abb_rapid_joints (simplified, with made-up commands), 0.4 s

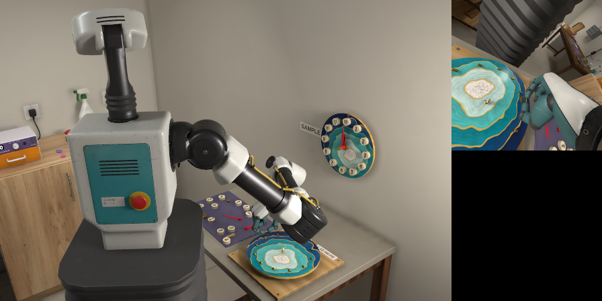R joints -4 46 103 84 -100 -95, 292 -349 876, 1 1 -100, -33 94 0, 4, tips 18 32 106, 19 55 109, 6 45 65, -10 42 58, -22 41 53. Torso joints 439. Base. Camera -921 -240 1729, 91 1 -41, -1 -100 -4
MoveAbsJ [-3.8,46.5,103.2,83.6,-99.6,-95.0], v10, fine, tool0;
g_MoveTo 3.5;
Set_thumb [17.9,31.6,106.5];
Set_index [19.5,55.5,109.1];
Set_middle [6.4,44.8,64.9];
Set_ring [-10.4,41.9,57.9];
Set_little [-21.9,41.1,52.7];
Set_torso [439.5];
Set_base [0.0,0.0,0.0];

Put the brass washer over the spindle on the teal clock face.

MoveAbsJ [-15.0,60.7,103.0,94.4,-91.4,-106.5], v200, fine, tool0;
g_MoveTo 0.0;
Set_thumb [17.0,32.6,105.4];
Set_index [19.5,51.5,106.1];
Set_middle [6.4,43.8,66.9];
Set_ring [-10.4,41.9,59.5];
Set_little [-21.5,40.6,53.1];
Set_base [0.2,0.0,0.0];
